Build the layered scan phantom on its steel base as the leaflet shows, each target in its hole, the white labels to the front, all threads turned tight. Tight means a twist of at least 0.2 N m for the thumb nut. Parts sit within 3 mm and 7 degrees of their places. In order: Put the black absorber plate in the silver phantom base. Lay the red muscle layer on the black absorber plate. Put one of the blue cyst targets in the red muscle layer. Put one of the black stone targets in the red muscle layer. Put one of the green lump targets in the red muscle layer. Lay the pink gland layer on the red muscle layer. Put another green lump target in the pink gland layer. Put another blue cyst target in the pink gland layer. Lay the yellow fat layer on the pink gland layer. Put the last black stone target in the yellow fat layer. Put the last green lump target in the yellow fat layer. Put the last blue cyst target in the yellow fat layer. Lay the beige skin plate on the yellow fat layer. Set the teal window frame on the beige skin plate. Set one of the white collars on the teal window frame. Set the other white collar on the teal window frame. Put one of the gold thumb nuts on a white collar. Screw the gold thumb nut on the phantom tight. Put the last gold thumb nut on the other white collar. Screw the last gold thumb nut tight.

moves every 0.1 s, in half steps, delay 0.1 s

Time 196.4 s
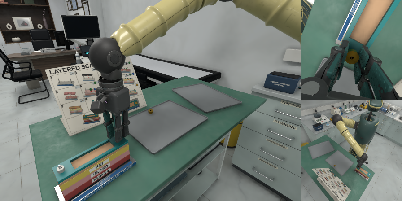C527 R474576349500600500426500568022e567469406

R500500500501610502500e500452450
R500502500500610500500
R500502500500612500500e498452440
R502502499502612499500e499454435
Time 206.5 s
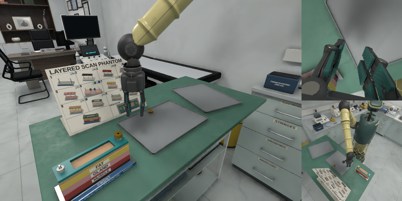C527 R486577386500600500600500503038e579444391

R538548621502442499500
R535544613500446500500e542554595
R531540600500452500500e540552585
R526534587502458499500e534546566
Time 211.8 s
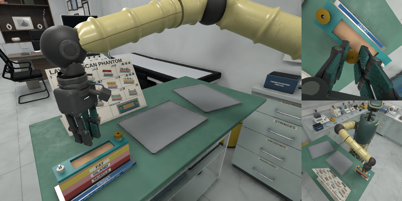C527 R455569335500600500470500405022e553488403

R474502437500430500500e463526459
R477502451501442502500e471522467
R483504466500460500500
R491506478500476500500
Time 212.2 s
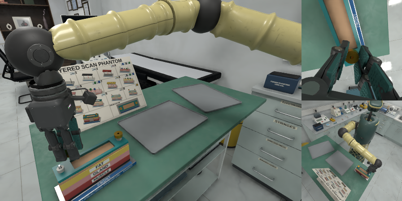C527 R449569323500600500518500402022e544494394

R495504489498488501500
hold
hold
hold
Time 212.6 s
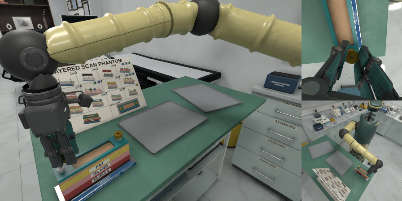C527 R448570321500600499526499403022e543496392

R500500500
R496502500
R490502498
R490504496
R490504498
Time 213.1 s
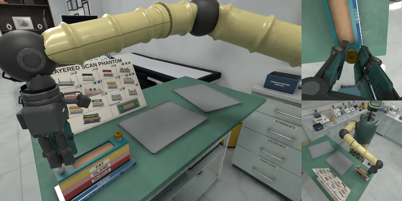C527 R447571321500600499526499403022e542497391

R490504498
R490502498
R490504498503500501500
R490504498
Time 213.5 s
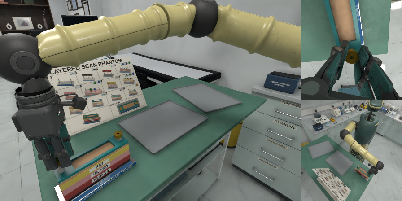C527 R444571320500600499526499403022e541497390

R492504497
R493504499
R496504500
R499504498
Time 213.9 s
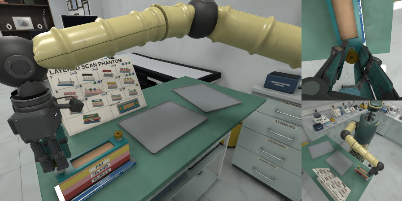C527 R443573320500600500526500403022e540498388

R502504499
R500504500
R500504500
R500506500
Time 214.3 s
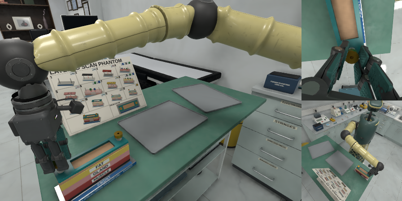C527 R443574320500600500526500403022e539498388

R500508500
R500510500
hold
R500500500
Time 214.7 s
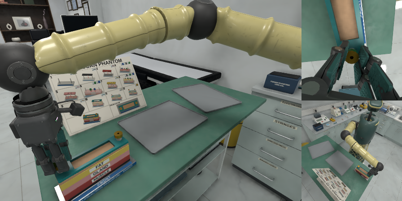C527 R443575320500600500526501403022e539499387

hold
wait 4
R502500499500528500500
R502500499498558501500
R502500499498582501500e504480494
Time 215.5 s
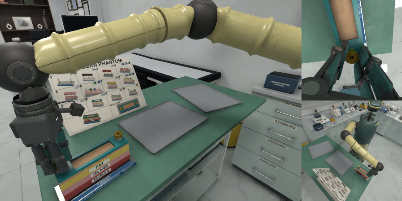C527 R443575320500600500518501402022e539498387

R502500499500596500500
R500500500500604500500e503476486
R502500499498606501500
R502500499498606501500e504470483
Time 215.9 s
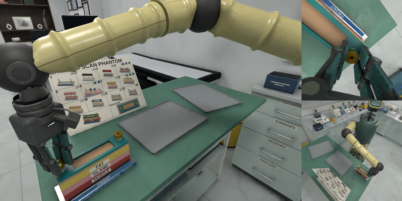C527 R443575320500600500452500412022e540493385

R502500499500606500500
R502500499500606500500e504470479
R502500499501606502500
R502500499501608502500e504466474
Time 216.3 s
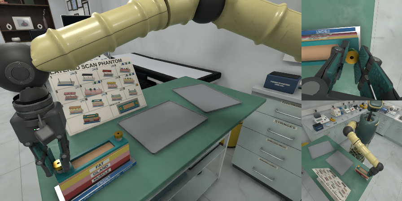C527 R443575320500600500404500473022e541486381

R502500499500610500500
R502500499500610500500
R502500499501610502500e505464465
R502500499501610502500
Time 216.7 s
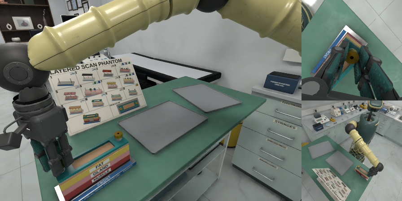C527 R443575320500600500414500552022e542479374

R500500500500610500500
R500500500500612500500e505466455
R502502499501612502500
R502502499501610502500e507466449
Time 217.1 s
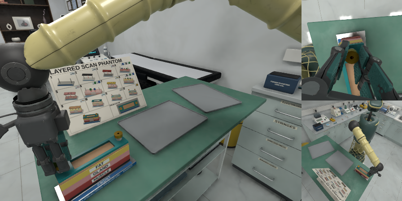C527 R443575320500600500481500598021e543472366

R502502499500610500500
R502502499500612500500
R502502499500612500500e506474441
R502502499500606500500e504484457
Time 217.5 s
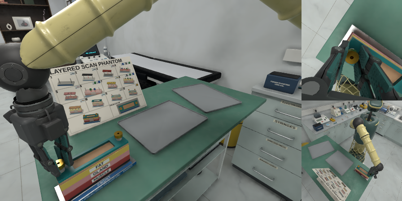C527 R443575320500600499560501580021e545464354

R501502502500598500500e502490473
R501502502500594500500e501496491
R501502502501592502500e498502505
R503502501501590502500e500500500
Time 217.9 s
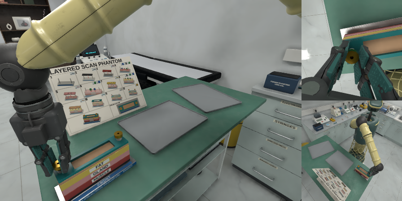C527 R442575320500600500598500517021e545462348

R503502501500584500500e501500502
R502502499500572500512e498506516
R502502499500546500500e498508520
R501502502500516500500
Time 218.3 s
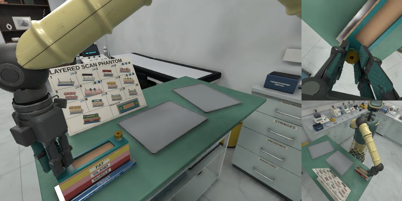C527 R443575320500600500590500457023e545463349

R500498500500480500500
R499498498500448500500
R500500500500420500500e495520544
R500500500500400500500
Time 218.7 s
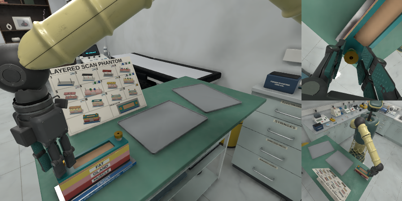C527 R443575320500600500594500467034e545464353

R500500500500392500500e494532557
R499500498500390500500
R500500500502390499500e492536549
R500500500502388499500
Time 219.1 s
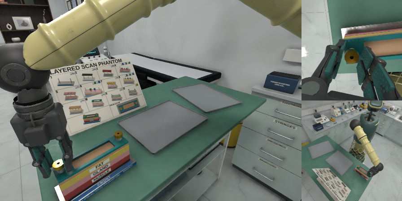C527 R443575320500600500590500543034e543470364

R502500499499388498500e495538544
R500500500499390498500
R500500500502390499500e494540537
R500500500502390499500
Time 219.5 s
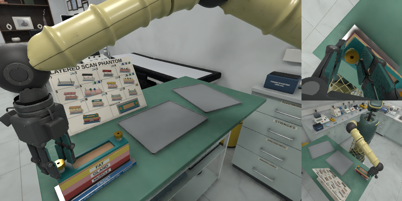C527 R443575320500600500529500596034e542478373

R499500498499390498500e495536530
R500500500500390500500e495536528
R502500499500390500500
R501500497500392500500e493534520
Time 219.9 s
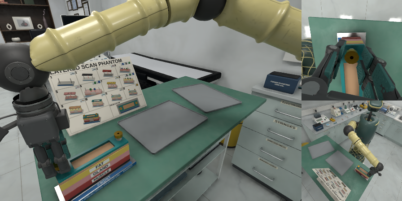C527 R443575320500600500449500586034e541486380

R499500498502394499500
R500500500502396499500e494532518
R500500500502394499500
R500500500500394500500e496532517
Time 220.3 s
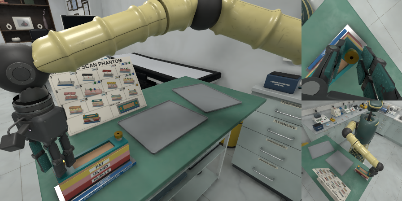C527 R443575320500600500403500524034e540493385

R502500499500394500500
R500500500500394500500e497528512
R500500500502394499500
R500502500502394499500e495528509
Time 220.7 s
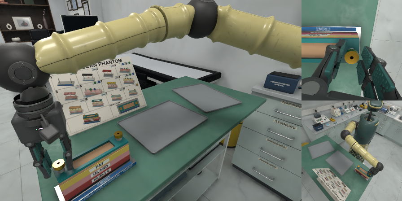C527 R443575320499600500415500447034e539499388

R499498498500394500500
R502500499499396498500e494526507
R502500499502400499500
R500502500502414499500e498520505
